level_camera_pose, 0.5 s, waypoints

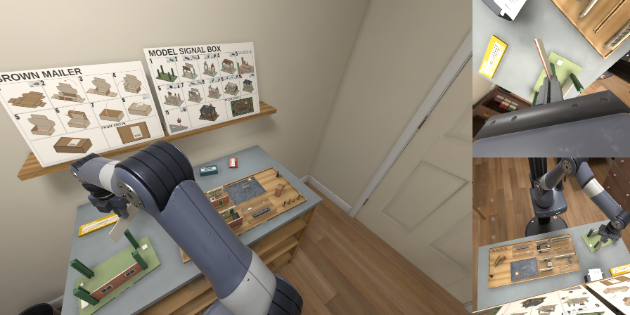R -403 551 369, 1 100 1, 99 -1 -10, 3. Base. Camera 755, 0 62 79, 100 0 0
R399638342501600501599499490003 B500500500

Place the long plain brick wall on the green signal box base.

R387631328501600500571500430000
